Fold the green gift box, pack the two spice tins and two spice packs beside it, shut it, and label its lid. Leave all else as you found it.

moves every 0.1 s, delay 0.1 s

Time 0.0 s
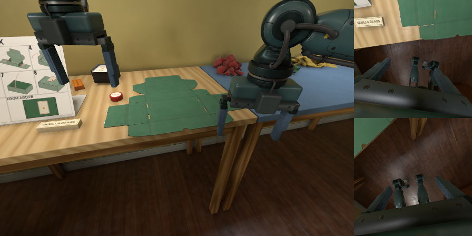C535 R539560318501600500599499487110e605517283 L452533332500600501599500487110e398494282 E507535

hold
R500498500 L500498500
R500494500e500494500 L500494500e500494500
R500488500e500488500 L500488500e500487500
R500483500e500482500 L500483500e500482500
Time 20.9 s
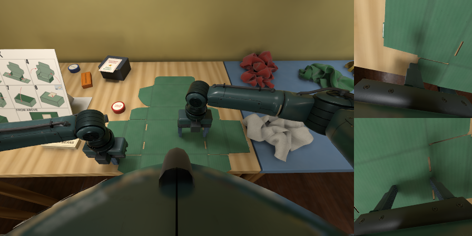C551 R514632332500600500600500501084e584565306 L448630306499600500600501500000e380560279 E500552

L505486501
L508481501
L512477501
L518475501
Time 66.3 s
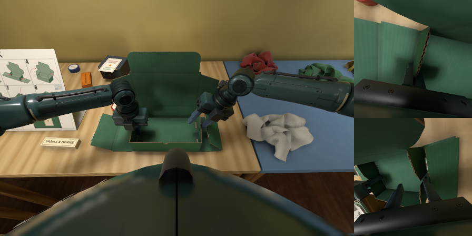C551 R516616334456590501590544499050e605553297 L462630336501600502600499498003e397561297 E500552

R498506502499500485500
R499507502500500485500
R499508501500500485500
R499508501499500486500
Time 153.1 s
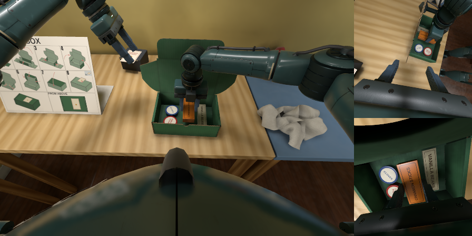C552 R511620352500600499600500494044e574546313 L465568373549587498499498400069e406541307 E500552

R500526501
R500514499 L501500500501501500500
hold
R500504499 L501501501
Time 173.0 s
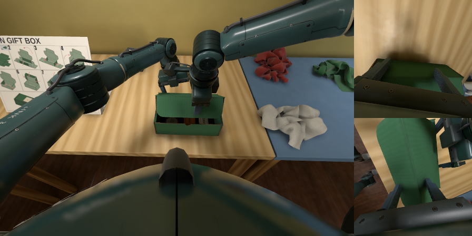C551 R516596341502596528504472596062e582511307 L505618376526597499596474495110e451554313 E500552

R500523509507500500500
R500523506
R501522501501500500500e493511505
R501515500500500500497
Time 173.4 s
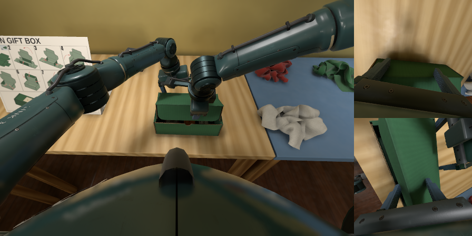C551 R516605343502593537504463593063e580515309 L505617376526597499596474495110e451554313 E500552

R500507500499500500507
R500502500499500500490
hold
R500502500499500500503
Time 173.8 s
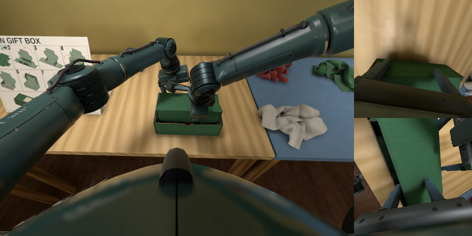C552 R516607343502592538504462592055e579516310 L505618375526597499596474495110e451554313 E500552

hold
hold
L500500500
hold
R501500501498500500532
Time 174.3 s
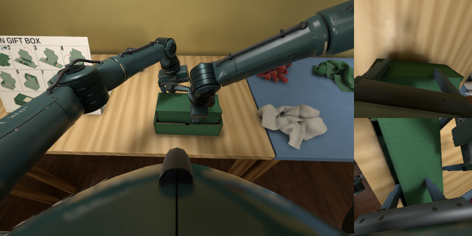C552 R516608342501593537504463593062e579516310 L505617375526597499596474495110e451554313 E500552

R500502497492500500500
R499504492487500500500
R498504489485500501500
R498505489486500501500
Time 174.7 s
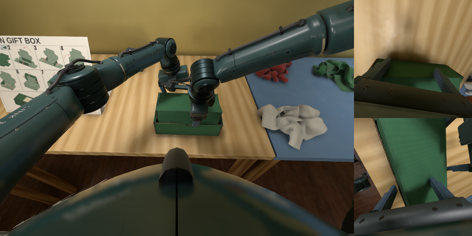C552 R516608340502596527504472596089e579518310 L505617375526597499596474495110e451554313 E500552

R499509491489500501500
R500511493492500501500
R500511495495500500500
R500510497496500500500
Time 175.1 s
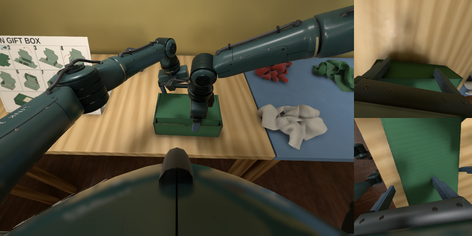C552 R516611337500599513504487599095e580521311 L505618375526597499596474495110e451554313 E500552

R500509498
R500509498
hold
hold
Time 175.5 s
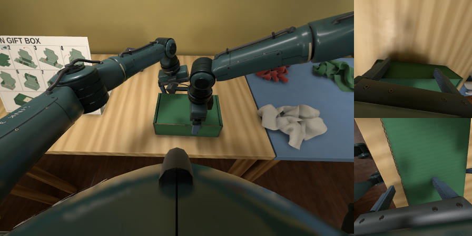C552 R516614337500599510504490599095e579524311 L505618375526597499596474495110e451554313 E500552

hold
R500486499499500500460e500489498 L500487503500500500460
R501470499499502500460 L500473506500500500460
R507464502499512500460 L498459501500500500460
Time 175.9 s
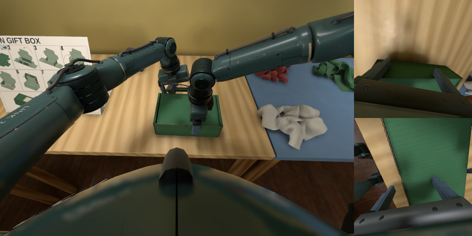C552 R516613336500600510504490599093e579522311 L505616376526597498596474495110e451553313 E500552

R514470504498523500460 L494453493
R519477508497531501460e511487492 L480456486500499502500
R521483510497536501460 L467465480499499503460e449484499
R520484510498537501500 L460472477499499504460
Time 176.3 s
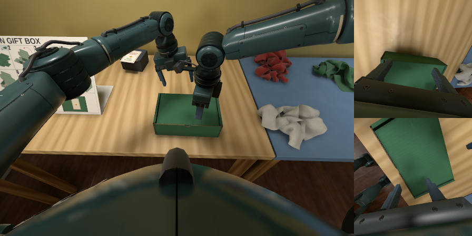C552 R521599339502600507535493594057e584515308 L501597373524597499597476495096e440546315 E500552

R517483511498537501500 L458476474499499506460
R511482512498537502500 L459481469499499509460
R504483512498537502500e497491498 L463486466499499511460
R496484512499537502500e491490500 L480490468500498511460
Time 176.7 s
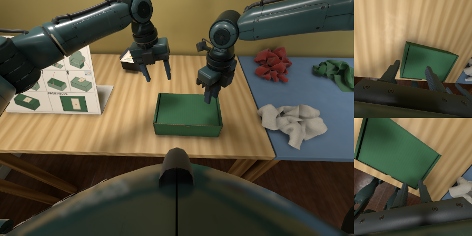C552 R528592344503600502580496560026e588512305 L483586362515599500599485497060e419540312 E500552

R490485513499536502500e486492503 L496493474500498511460
R487488511499531502500 L503496485499499508460
R486492509500524501500 L502500495499500503467
R490496505500513500500
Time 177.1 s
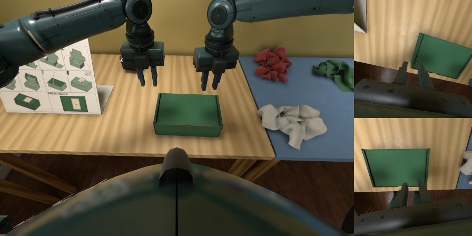C552 R525586349501600500599499511026e583508306 L479582351501600501600499499024e415537311 E500552

R496499502500504500500
R500500500
hold
B500501501
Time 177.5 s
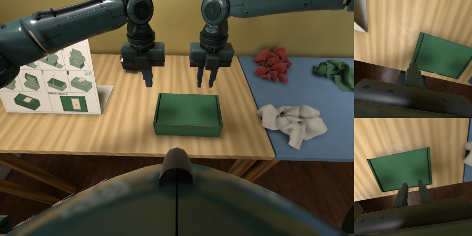C552 R522585350501600500600499499026e580508306 L479582351500600500600500499000e415537311 E500552

B503504505
B508510513
B514516522
B519523530
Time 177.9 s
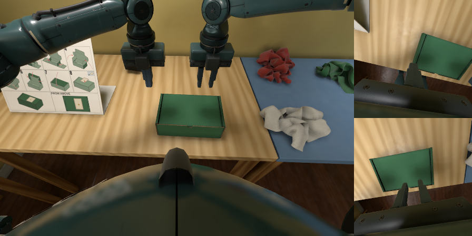C551 R522584350500600500600500499026e580508307 L478582351500600500600500499000e414537311 E500552

B523528536
B525532541
B527534544
B527535545
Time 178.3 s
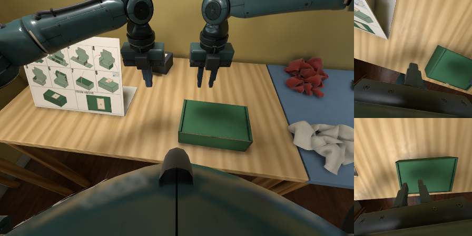C552 R522585350501600500600499500026e580508306 L478582351500600500600500499000e415537311 E500552

B526533543
B524531540
B521527535
B517521528
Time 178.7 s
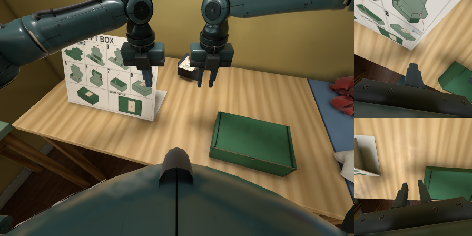C552 R523585350501600500600499500026e580508306 L479583351501600500600499499000e415537311 E500552

B512515520
B507508511
hold
hold
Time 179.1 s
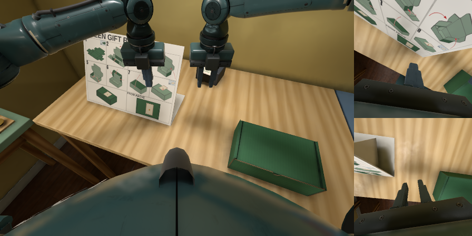C552 R523585350501600500600499500026e581508306 L479583351501600500600499499000e415537310 E500552

hold
hold
hold
R513504508500494493500
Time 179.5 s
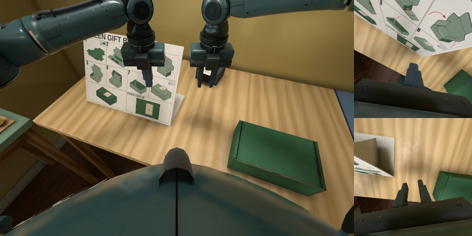C552 R522585350501600500600499500026e580508306 L479582351500600500600500499000e415537311 E500552

R527507515501487486500
R536509520503481479500
R540508522505477475500
R537505520508476474500e493503503
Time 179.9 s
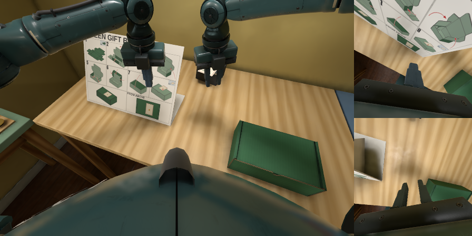C552 R532587356519598504597481517026e577509308 L479582351500600500600500499000e415537311 E500552

R531502518510475474500e500506502
R522500515512475476500e502507502
R514498515515476477500e502506502
R506498516517476478500e502510503
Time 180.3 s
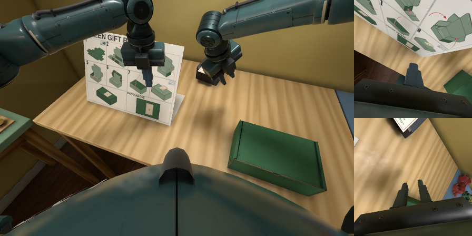C552 R546588364548582530570443543026e576510309 L479582351500600500600500499000e415537311 E500552

R499498520519476480500e503518505
R490500528521476482500e502527507
R481504536522476484500e497536509
R474509544521478487500e493543509
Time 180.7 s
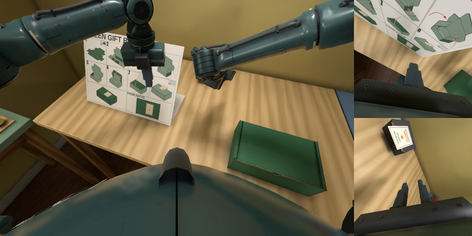C552 R545588373551553568532415542026e577518311 L479582351500600500600500499000e415537311 E500552

R472513549518481491500e487545508
R477513544514486494500e484536506
R482511534510490496500
R490506519505494498500e493518501
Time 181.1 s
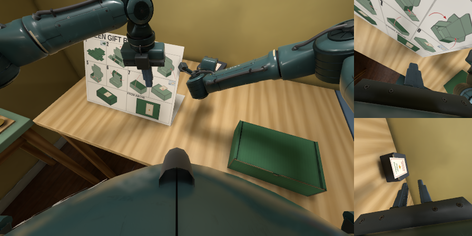C552 R534593392535525590509403523026e571536314 L479582351500600500600500499000e415537311 E500552

R497501506
hold
hold
R499517504
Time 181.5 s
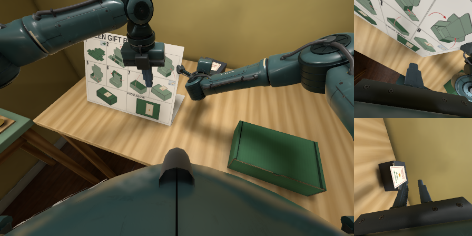C552 R532595396530520593506402519026e570541315 L479583351500600500600500499000e415537311 E500552

R498535507501499500500
R500543513e487538496
R503539520500499500500
R506525523
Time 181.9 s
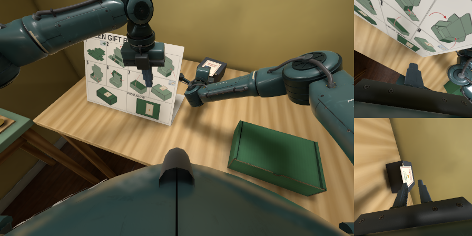C552 R531606400529520594506402519026e566551314 L479583351500600500600500499000e415537311 E500552

R505508522
R504501513
R502500504
hold
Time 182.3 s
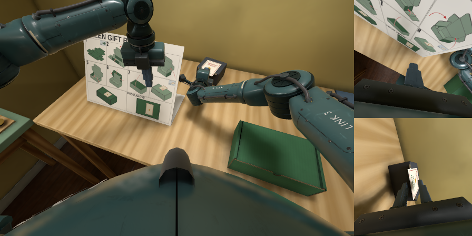C552 R533613408529520594506402519026e561558312 L479582351500600500600500499000e415537311 E500552

hold
hold
R500500500500500500474
hold
hold
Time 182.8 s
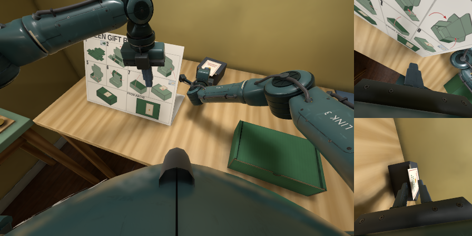C552 R534613408529520594506402519021e561558313 L479582351500600500600500499000e415537311 E500552

R499500501
hold
hold
hold
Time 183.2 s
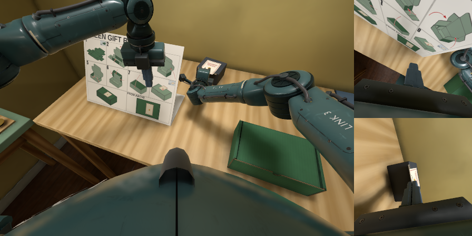C551 R534612409529519594506402518000e560558313 L479582351500600500600500499000e415537311 E500552

hold
R499502499
R498497496
R497490492
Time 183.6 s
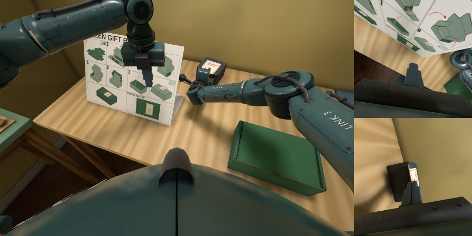C552 R534612408529519594506402518000e560558312 L479582351500600500600500499000e415537311 E500552

R497476490
R498465492
R499460492e517468503
R502458489498501501500e518466502
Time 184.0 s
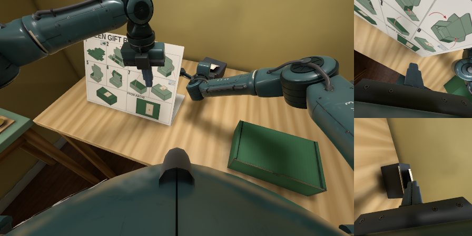C552 R532601404529520594506402519000e566551314 L479582351500600500600500499000e415537311 E500552

R512462478494505502500e526467498
R523469467490510504500e531470495
R529475460487514506500e531473492 Le500499501
R531477457486515507500e531476489
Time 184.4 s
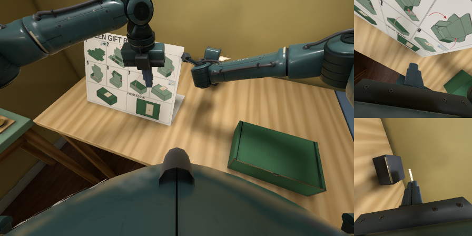C552 R539586393537531588513405529000e577537313 L479583351500600500600500499000e415537311 E500552

R530478454485517508500e530479487
R529479453484518510500e526483487
R526479452483520512500e525484486
R524481451482521515500e523488486
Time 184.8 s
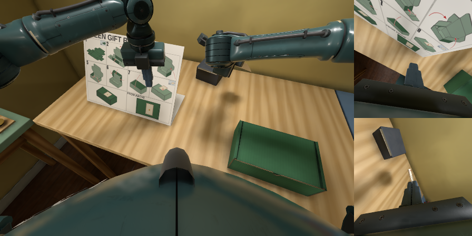C552 R552575373550555566534417544000e590527308 L479582351500600500600500499000e415537311 E500552

R520484449483523517500e521485485
R517488448483524519500e520478482
R511495448485525521500e521477479
R506502447487525523500e524487477
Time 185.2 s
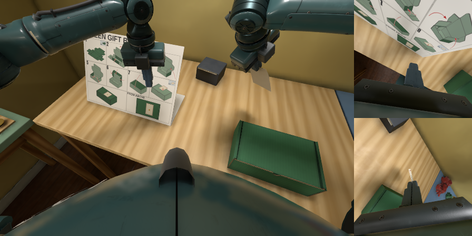C552 R560569351548581532568442544000e600519300 L479583351500600500600500499000e415537311 E500552

R502510447489525524500e529503476
R499517447491524524500e533514473
R496524448493523523500
R494529450495521521500
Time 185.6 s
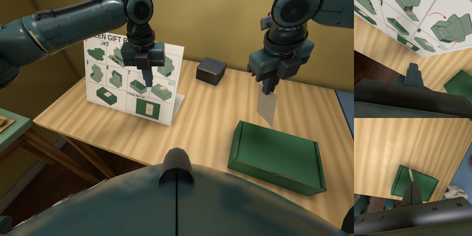C552 R561574328523597506595476521000e613519289 L479582351500600500600500499000e415537311 E500552

R495527460497516517500
R496522471498512512500
R498512484499507507500
R499504495
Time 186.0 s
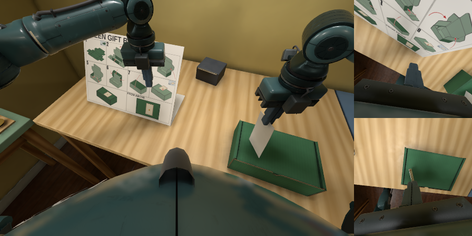C552 R559584312502600500600498500000e624528276 L479583351500600500600500499000e415537311 E500552

hold
hold
R495491512501498499500
R490482523503495498500
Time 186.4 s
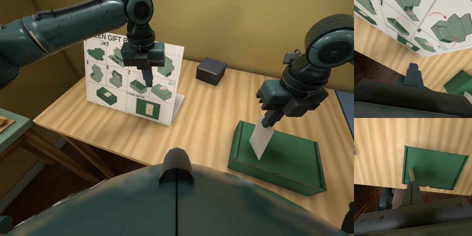C552 R559584312501600500600499500000e625528275 L479583351500600500600500499000e415537311 E500552

R488487528511487494500
R488497528518478490500
R489501525522474488500
R490502524523473488500
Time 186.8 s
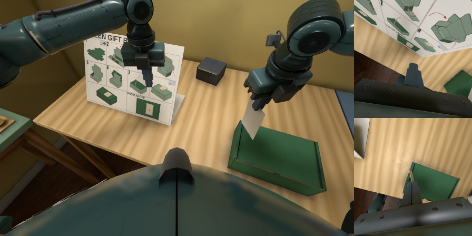C552 R554580324509598520596486523000e619525283 L479583351500600500600500499000e415537311 E500552

R491503523523473487500
R491503522522473487500
R491503522522473488500
R491503522522473488500e503507497
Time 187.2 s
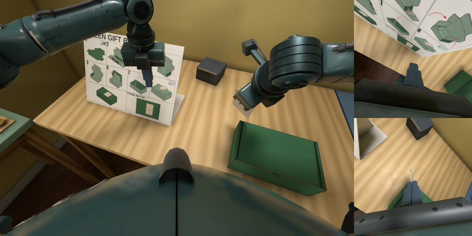C552 R549581334510582556575457550000e617526286 L479583351500600500600500499000e415537311 E500552

R492502522523473488500e508508492
R491501523523472488500
R491502523522473488500
R491502523522474488500
